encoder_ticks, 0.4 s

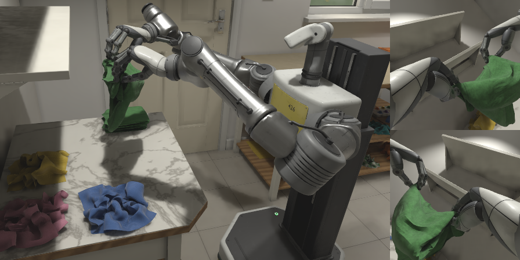R joints 78 72 -36 103 -112 44 -148, 681 -153 1126, 64 35 -68, 60 33 73, 0, tips 18 44 133, 25 61 136, 6 59 134, -11 55 132. L joints 94 62 -53 100 -119 41 -135, 680 24 1129, 60 -42 -68, -56 39 -73, 0, tips 18 -44 133, 25 -59 136, 6 -61 135, -11 -55 132. Torso joints 478. Base. Camera 781 905 1457, -29 -82 -49, -95 31 5
2930,2862,1636,3216,771,2547,365,0,18,44,133,25,61,136,6,59,134,-11,55,132,3114,2751,1446,3191,692,2518,512,0,18,-44,133,25,-59,136,6,-61,135,-11,-55,132,478,0,0,2048

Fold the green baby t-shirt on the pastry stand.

2898,2830,1622,3189,714,2502,369,0,19,59,127,23,48,131,7,56,133,-11,55,132,3070,2725,1440,3167,620,2478,531,0,19,-60,126,23,-48,131,6,-55,132,-11,-54,132,478,0,0,2048
